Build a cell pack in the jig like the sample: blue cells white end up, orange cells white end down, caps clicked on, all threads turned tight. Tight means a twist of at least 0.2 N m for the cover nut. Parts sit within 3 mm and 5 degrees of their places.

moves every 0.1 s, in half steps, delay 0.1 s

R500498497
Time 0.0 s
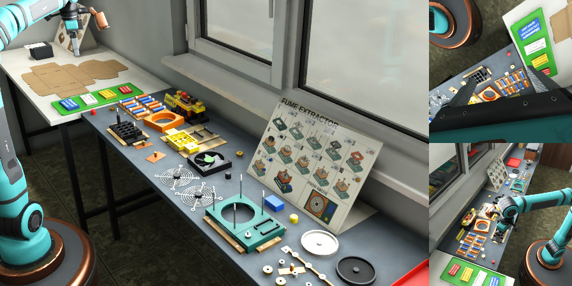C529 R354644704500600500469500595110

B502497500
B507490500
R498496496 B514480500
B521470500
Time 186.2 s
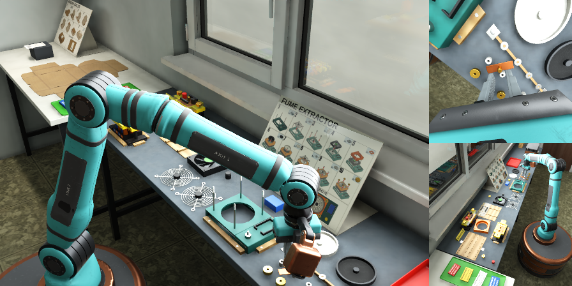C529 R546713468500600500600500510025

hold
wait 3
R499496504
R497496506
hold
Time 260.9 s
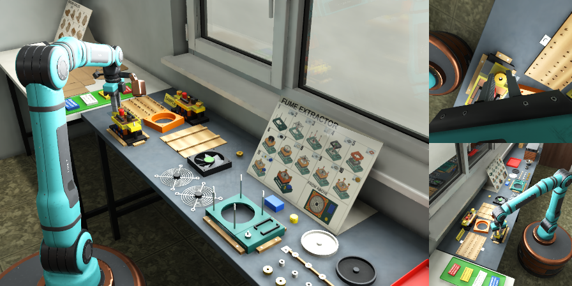C529 R393702683499600500532500595025

R503496497500548500500
R503496497500548500500
R503498497499570499500
R503498497499600499500
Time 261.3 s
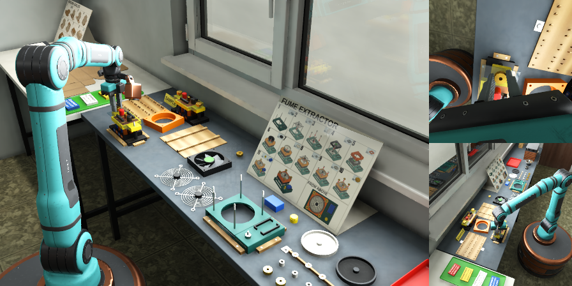C529 R393702683499600501554500584025

R501498499500626500500
R500496497500638500500
R500496497499612501500
R500496497499568501500
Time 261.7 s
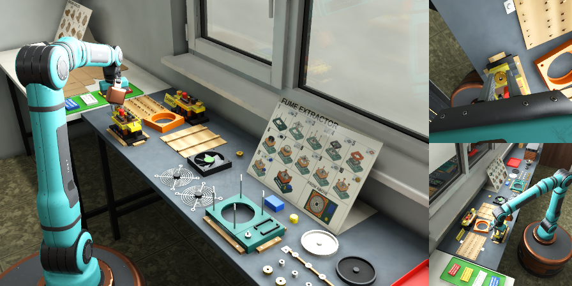C529 R393702683500600501595500531025

hold
hold
hold
R500496497500500500500
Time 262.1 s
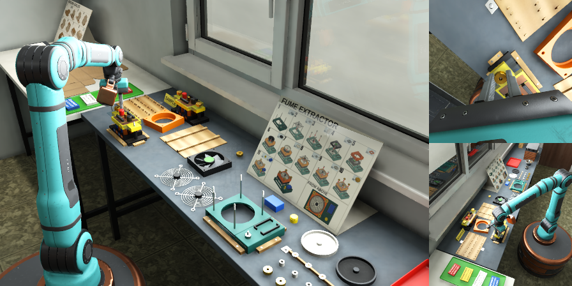C529 R393702683500600500599500511025

hold
hold
R500496497500454500510
R500496497500408500509
R500496497500370500500
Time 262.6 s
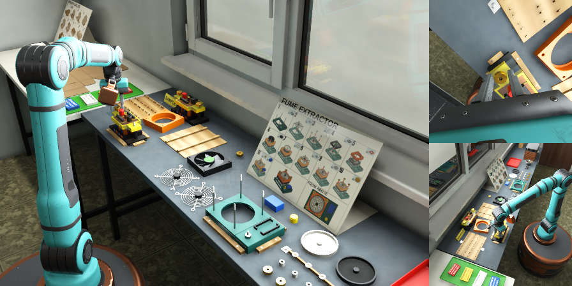C529 R393702683500600500595500530033

R500498497500358500500
R500498497501354499500
R499498499501354499500
R497498497501354499500
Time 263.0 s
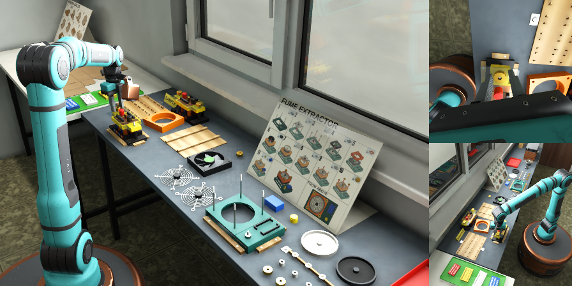C529 R394702683499600500553500585034

R497498497501354499500
R500498497501354499500
R500496497501352499500
R500496497500352500500
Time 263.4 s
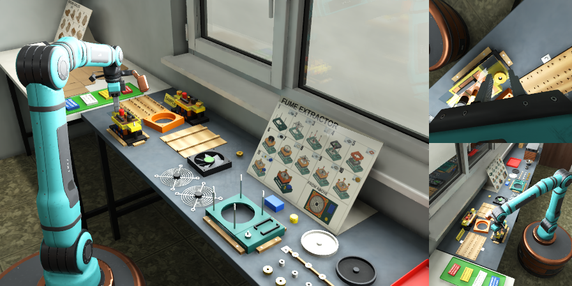C529 R393703683500600500473500596034

R499496499500354500500
R499498499500354500500
R499498499503354500500
R500498497503354500500
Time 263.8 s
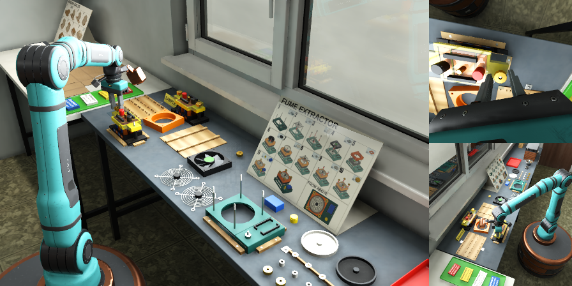C529 R393702683500600500411500545034

R498496496501354501500
R500496497500354500500
R499496499500354500500
R499498499500352500500
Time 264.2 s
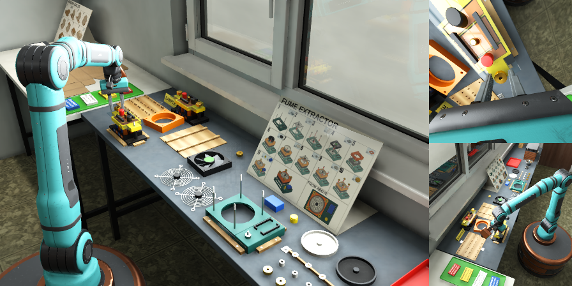C529 R393702683500600500406500465034

R499498499500352500500
R500498497500354500500
R500498497500354500500
R500496497500354500500
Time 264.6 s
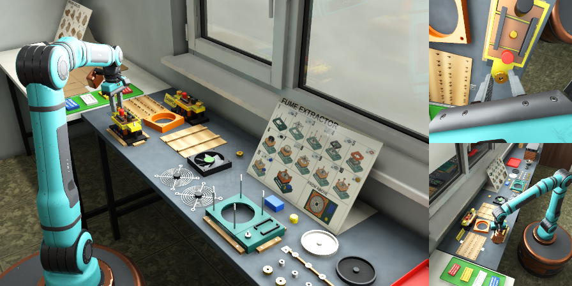C529 R393703683500600500473500404034

R499496499500354500500
R499496499500354500500
R499498499500354500500
R499498499500354500500
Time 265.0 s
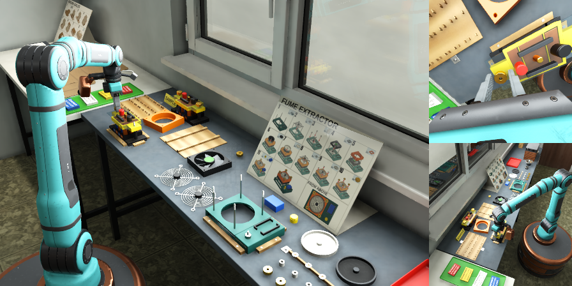C529 R393702683500600500543500410034

R499498499500360500500
R499498499500398500500
hold
hold
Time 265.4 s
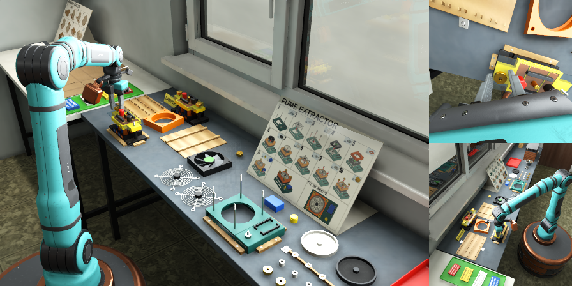C529 R393702683499600500592501460034

hold
hold
hold
R500496497500546500467
R500496497500592500500
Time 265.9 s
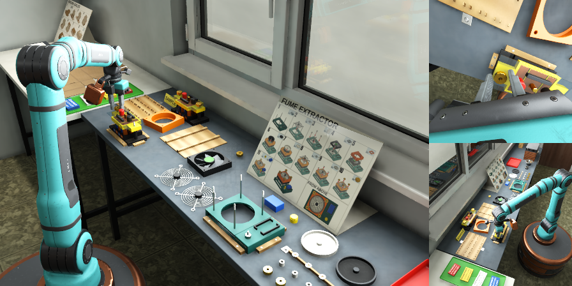C529 R393703683499600500593501464034

R500496497500628500500
R500496497500642500500
R499496499500646500500
R499496499500646500500
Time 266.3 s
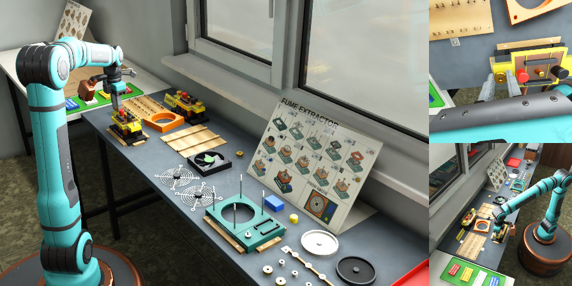C529 R393703683500600500558500418025

R499498499500646500500
R499498499500642500500
R499498499500616500500
R499496499500586500500
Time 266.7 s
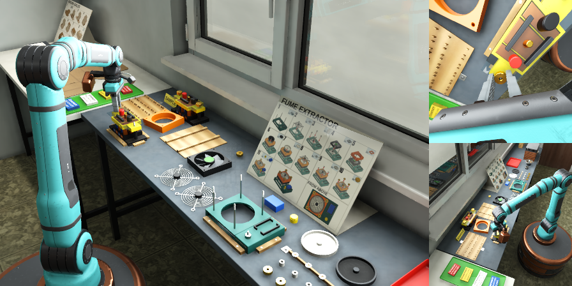C529 R394703683500600500479500402025

R499496499500562500500
R499496499500552500500
R497496500500548500500
R497496500501552501500
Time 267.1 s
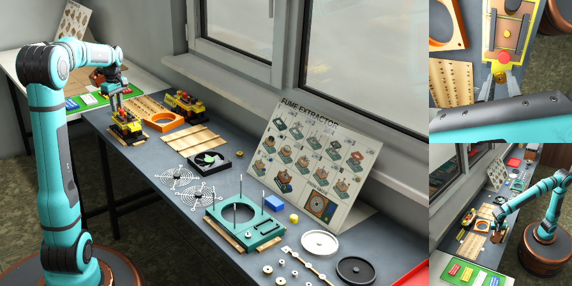C529 R393703683500600500440500420025

R497496500501576501500
R499496499501606501500
R500496500500630500500
R500498500500640500500
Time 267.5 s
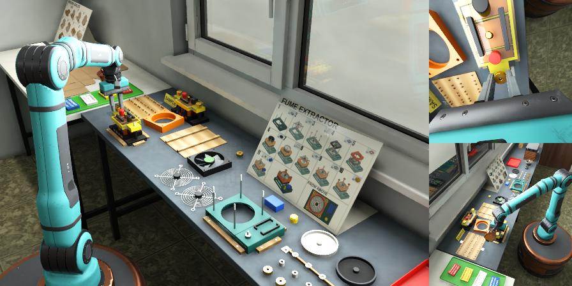C529 R393703683500600500413500450025

R500498500500644500500
R500498500500646500500
R500498500500648500500
R500498500501644499500
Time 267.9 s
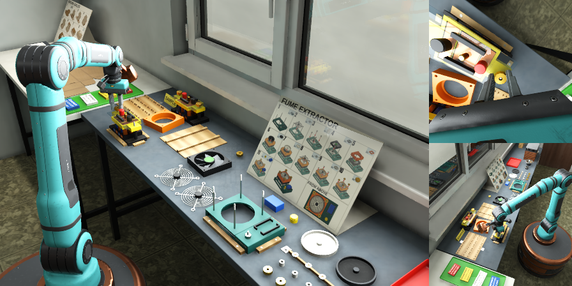C529 R393703683499600500404500527025

R500498500501618499500
R500498500501588499500
R500498500500564500500
R501498499500554500500
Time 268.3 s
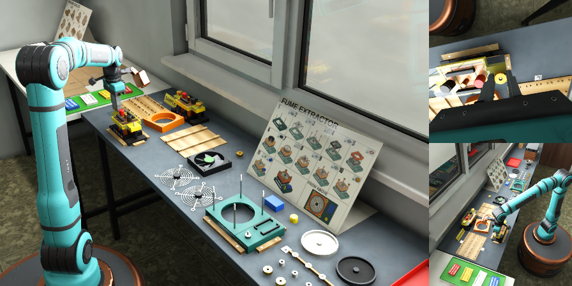C529 R393703683500600500444500583025

R501498499500550500500
R501498499500550500500
R501498499500572500500
R501496499500602500500
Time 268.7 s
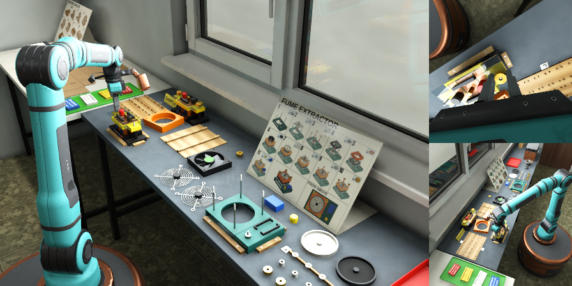C529 R393703683499600500472500596025

R501496499500628500500
R501496499499640499500
R501498499499644499500
R501498499499646499500
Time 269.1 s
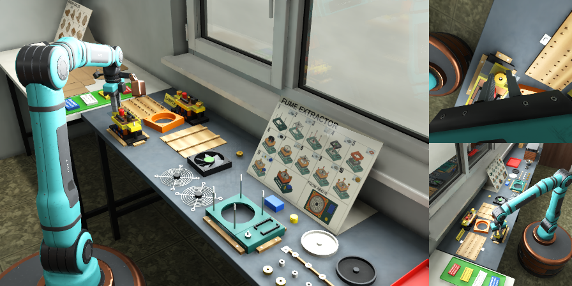C529 R393703683499600501534500594025

R503498497500646500500
R503496497499644501500
R501496496499610501500
R500496497500566500500
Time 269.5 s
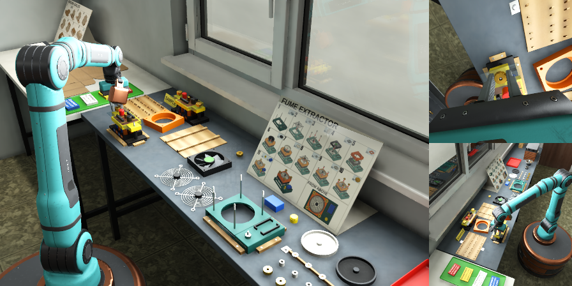C529 R393703683500600501592500539025

hold
hold
hold
hold
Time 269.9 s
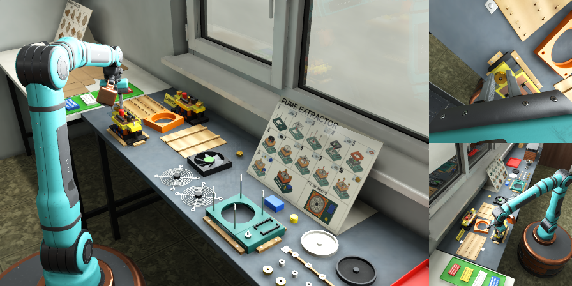C529 R393703683500600500599500511025

R500496497500452500510
R500496497500406500508
R500498497500370500500
R499498499500358500500
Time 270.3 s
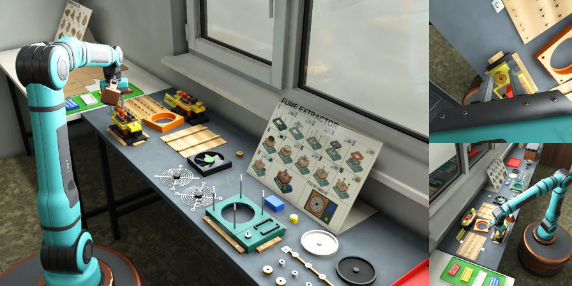C529 R393703683500600500595500531033

R499498499501356499500
R499498499501354499500
R500498497501354499500
R500498497501354499500
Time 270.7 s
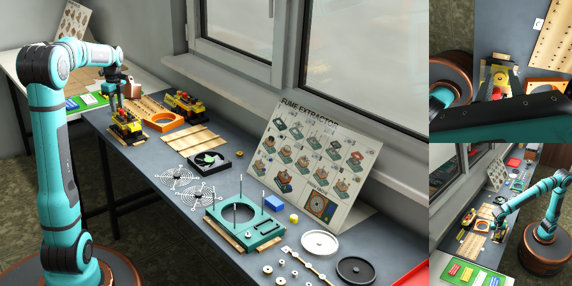C529 R393703683499600500544500590033

R499496499501354499500
R497496497501354499500
R497496497501352499500
R500498497501352499500
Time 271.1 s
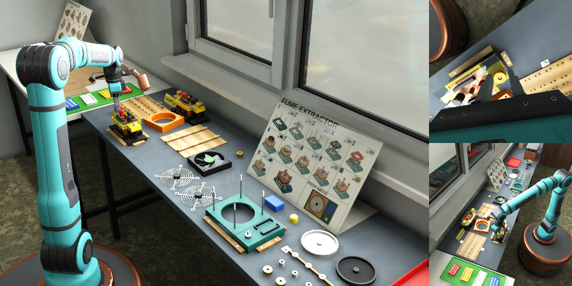C529 R393703683500600500463500593033

R500498497500352500500
R500498497500354500500
R499496499500354500500
R499496499501354501500
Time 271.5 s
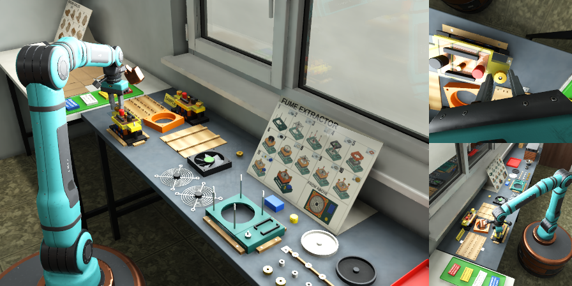C529 R393703683500600500406500535033

R499496499501354501500
R500498497501354501500
R500498497501354499500
R500498497501354499500
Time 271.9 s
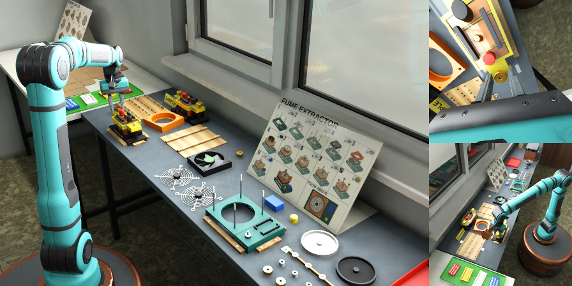C529 R393703683500600500416500446033

R499496499500352500500
R499496499500352500500
R499498499500354500500
R499498499500354500500
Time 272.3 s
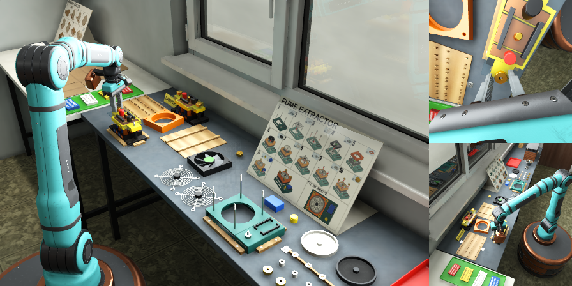C529 R393703683500600500473500404033

R499498499500354500500
R499496499500354500500
R500496497500354500500
R500496497501360499500
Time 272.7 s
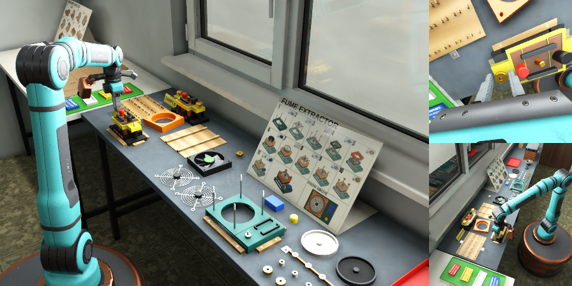C529 R393703683499600501553501415033

R500498497501398499500
hold
R499498499499478499500
hold
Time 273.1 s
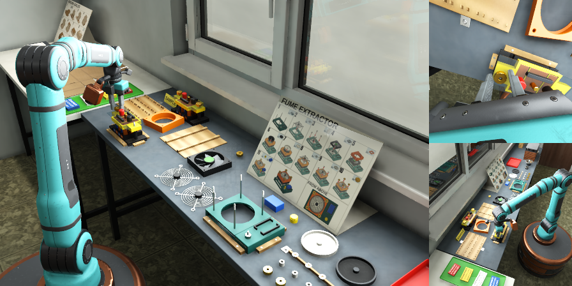C529 R394703683499600501593501464033

hold
hold
R498496496500548500467
R498498496500594500500
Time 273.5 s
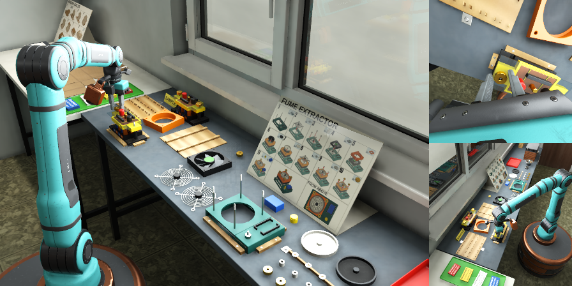C529 R393703683500600500594500465033

R499498499500630500500
R499498499500642500500
R499498499500646500500
R499498499500646500500
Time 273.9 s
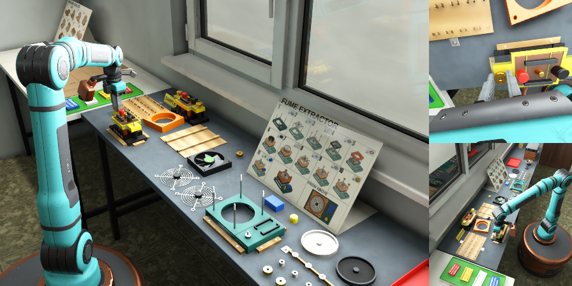C529 R394703683500600500558500418025

R499498499501646501500
R499498499501646501500
R499498499501646501500
R497498500501642501500
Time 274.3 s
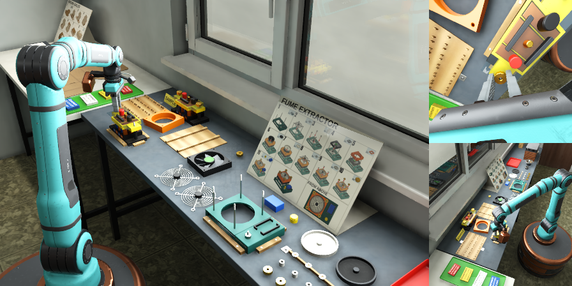C529 R394703683500600500479500402025

R497498500500616500500
R497498500500586500500
R497498500500564500500
R500496500501552501500
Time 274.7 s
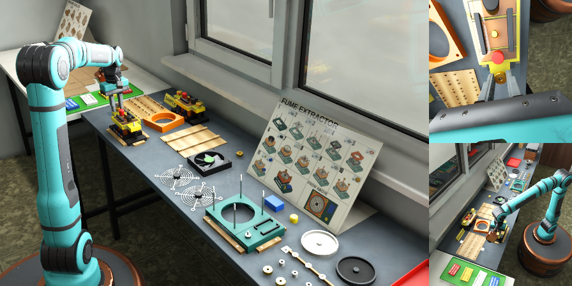C529 R393703683500600500421500438025

R500496500503548500500
R500498500503552500500
R500498500500576500500
R500498500500606500500
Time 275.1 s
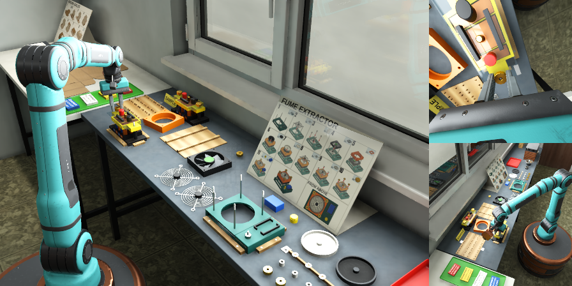C529 R393703683500600500405500468025

R500498500500630500500
R500498500501642499500
R500498500501644499500
R500498500501646499500
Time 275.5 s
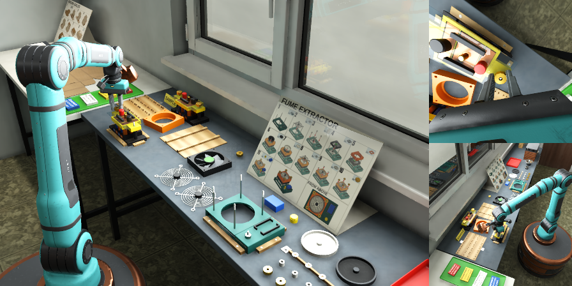C529 R393703683499600500404499528025

R500498500500646500500
R501498501500648500500
R503498500500646500500
R503498500499646499500
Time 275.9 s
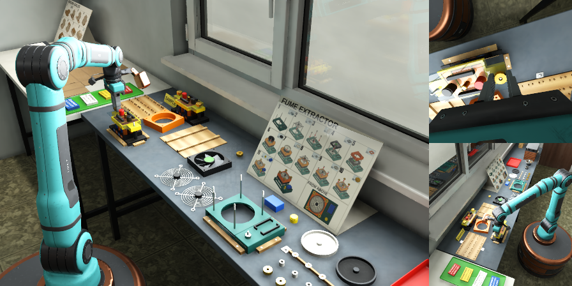C529 R393703683499600500465499594025

R501498499499646499500
R501498499499648499500
R501498499500648500500
R503498497499648501500
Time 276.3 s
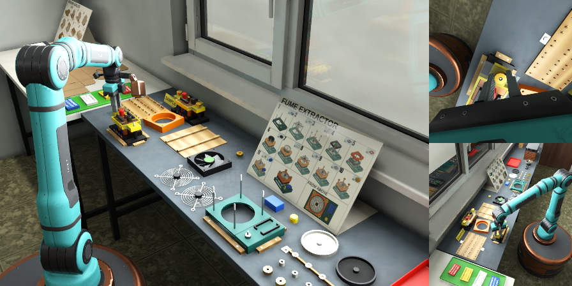C529 R393703683500600501546499589025

R503498497499646501500
R503498497499642501500
R500498497499604501500
R500496497499560501500
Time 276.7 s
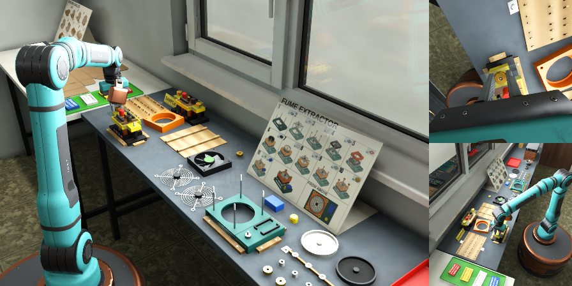C529 R393703683500600501593500537025

hold
R500496497500508500500
hold
hold
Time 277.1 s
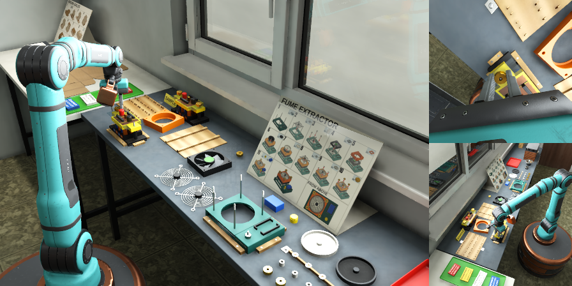C529 R393703683500600500599500511025

hold
R500496497500456500510
R500496497500412500508
R500498497500376500500
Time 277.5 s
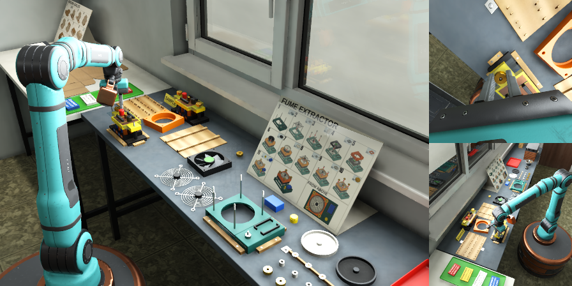C529 R393703683500600500598500521035

R499498499500364500500
R499498499501362499500
R499496499501362499500
R500496497501362499500
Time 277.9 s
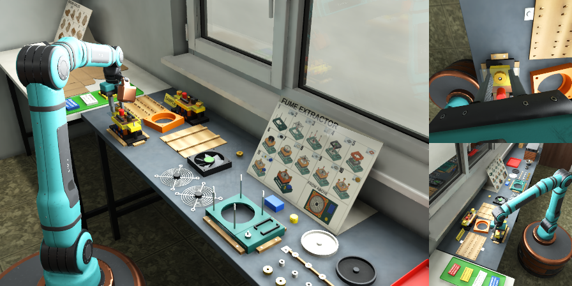C529 R393703683499600500565500576034

R500498497501360499500
R500498497501360499500
R498498496501360499500
R497496497500362500500
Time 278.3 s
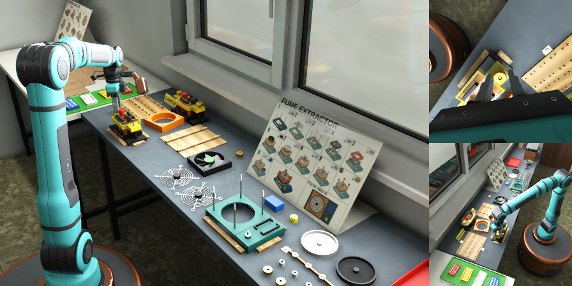C529 R394703683500600500491500600033

R499496499500362500500
R499498499500362500500
R500498497503360500500
R500498497503360500500
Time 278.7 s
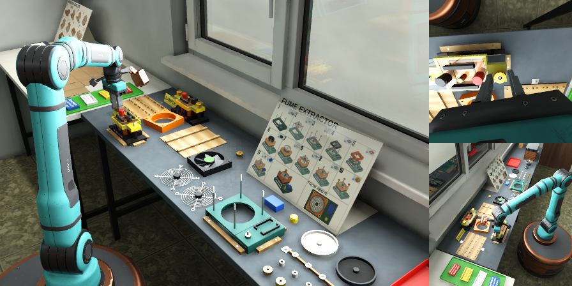C529 R393703683500600500424500565033

R500496497501360501500
R499496499500362500500
R499496499500362500500
R499498499501362499500
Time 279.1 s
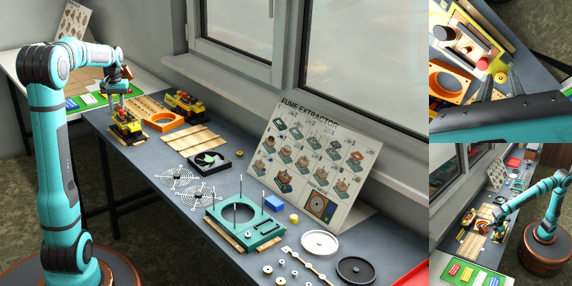C529 R393703683500600500400500491033

R500498497500360500500
R500498497500360500500
R499496499500368500500
R499496499500406500500
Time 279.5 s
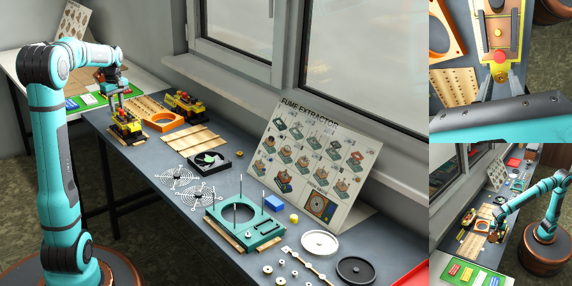C529 R393703683500600500436500423033

R499496499500448500500
hold
hold
hold
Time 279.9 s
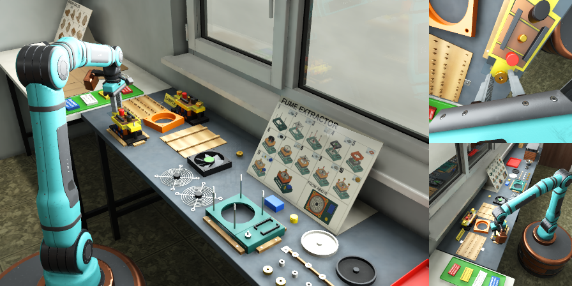C529 R393703683500600500472500404033

hold
R498498496500544500467
R498498496500586500500
R499498499500622500500
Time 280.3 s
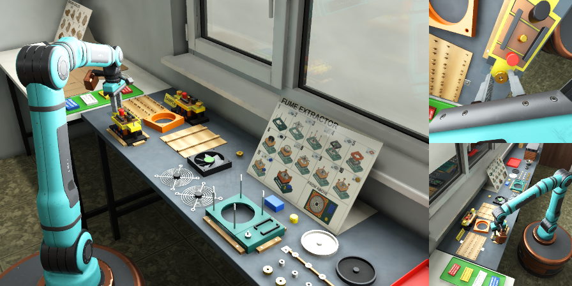C529 R393703683500600500468500405027

R499498499501634501500
R499498499501638501500
R500498500500638500500
R500498500500638500500
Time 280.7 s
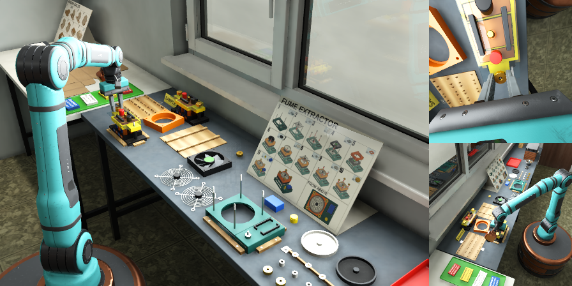C529 R393703683500600500410500457024

R500498500500638500500
R500498500500640500500
R500498500500634500500
R500498500500610500500
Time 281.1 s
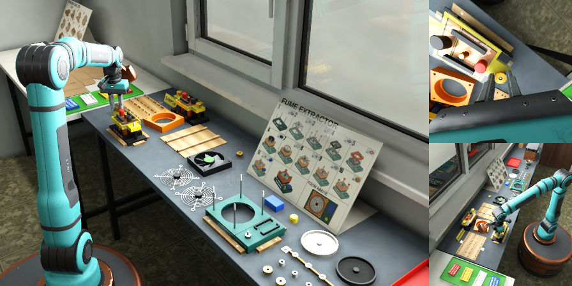C529 R393703683500600500403500524024

R500498500500582500500
R500498500500560500500
R500498500500550500500
R500498500500548500500
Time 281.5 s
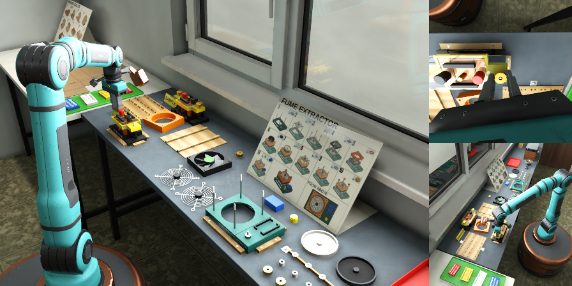C529 R393703683500600500429500571024

R500498500501552499500
R500498500501574499500
R500498500500602500500
R501498499500624500500
